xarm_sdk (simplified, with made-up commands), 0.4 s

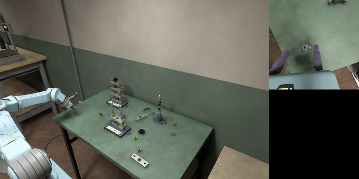R 507 429 68, 55 -15 -82, -27 -96 -1, 72. Base. Camera -26 -592 767, 67 58 -47, 63 -77 -5
arm.set_servo_cartesian([507.0, 429.1, 67.8, -179.4, -34.9, -15.9])
arm.set_gripper_position(848)
base.move(0.0, 0.0, 0.0)

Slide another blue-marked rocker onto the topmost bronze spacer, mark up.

arm.set_servo_cartesian([504.8, 438.8, 46.5, -179.2, -35.0, -16.6])
base.move(-0.2, 0.0, 0.0)
